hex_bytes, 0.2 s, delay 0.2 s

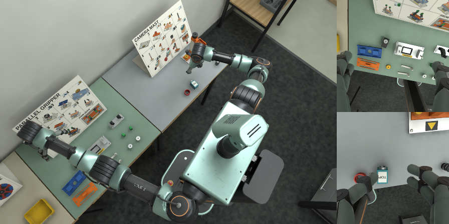R 197 1290 743, 4 99 15, 71 -13 69, 47, tips 0 -33 145, 12 31 147, -12 31 147. L -491 1128 231, 0 100 0, 54 0 84, 126, tips 0 75 145, 12 -74 147, -12 -74 147. Base. Camera 1434, 3 94 33, 100 -3 0

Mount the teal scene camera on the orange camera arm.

74A7BA9248897AD892A01800800800800800800800800800800800800800800800000800800800800800800800800800800800800
